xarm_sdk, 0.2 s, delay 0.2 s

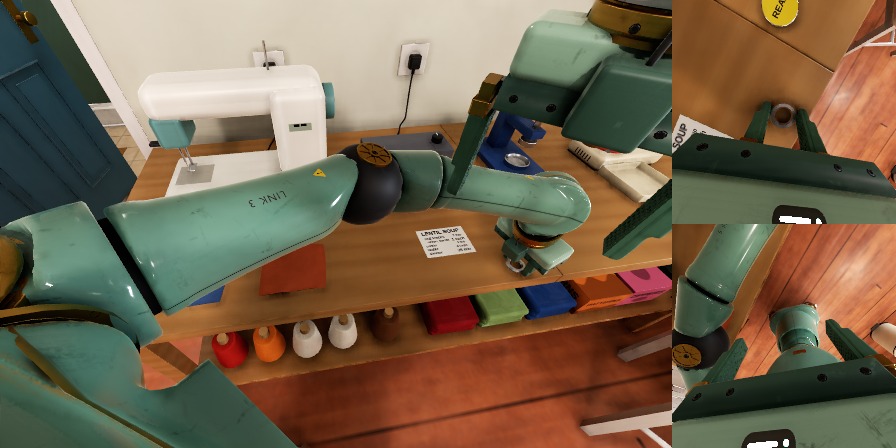R 411 13 329, -1 0 -100, 0 -100 0, 110. L 667 -64 15, 31 -16 -94, -49 -87 -2, 37. Camera 186 46 486, 54 39 -74, 59 -81 0
right.set_servo_cartesian([411.1, 13.1, 328.7, -179.9, 0.4, 0.0])
right.set_gripper_position(850)
left.set_servo_cartesian([667.4, -64.3, 15.1, -178.9, -20.2, -29.9])
left.set_gripper_position(283)

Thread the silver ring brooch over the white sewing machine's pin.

right.set_servo_cartesian([411.4, 13.1, 328.7, -179.9, 0.4, 0.0])
left.set_servo_cartesian([664.4, -41.0, 83.5, -178.8, -19.9, -23.0])
left.set_gripper_position(208)
